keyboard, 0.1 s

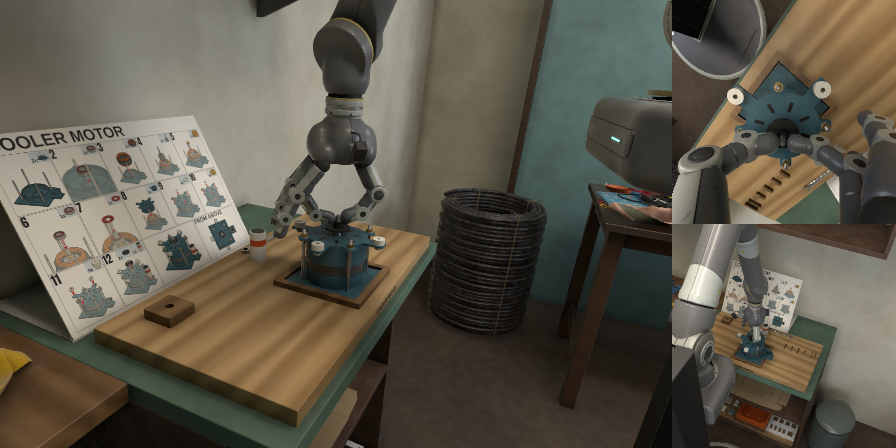R 17 245 704, 0 100 0, -98 0 -21, 9, tips 0 -18 158, 30 99 174, 0 14 160, -30 99 174. Camera 379, 2 34 94, 100 -6 0

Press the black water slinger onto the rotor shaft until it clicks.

> f3 x9
